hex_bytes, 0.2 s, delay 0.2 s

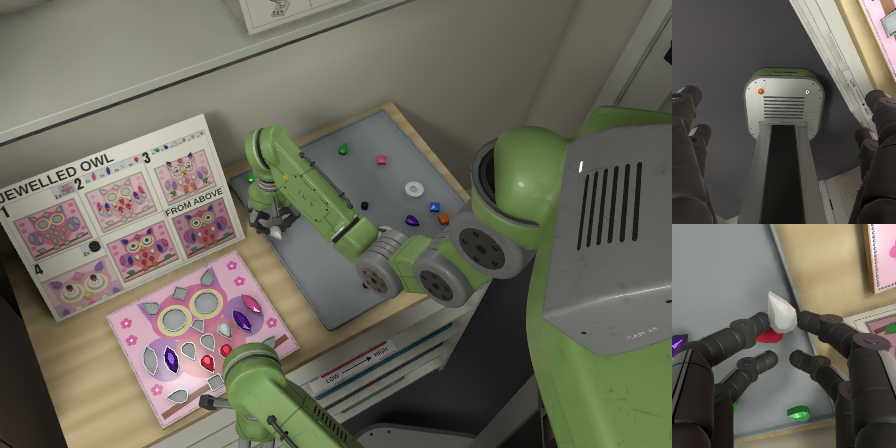R -78 1171 754, 0 100 1, -97 0 -23, 19, tips 18 -17 146, 18 17 147, -18 12 145, -18 -14 145. L -67 1089 287, 0 100 0, 11 0 99, 126, tips 18 74 147, 18 -74 147, -18 -74 147, -18 74 147. Base. Camera 1224, 4 84 54, 100 -5 0

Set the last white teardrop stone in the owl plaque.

A169F5807803802847F6D800800800800800800800800800800800800800800800800800800000800800800800800800800800800800800800800800800
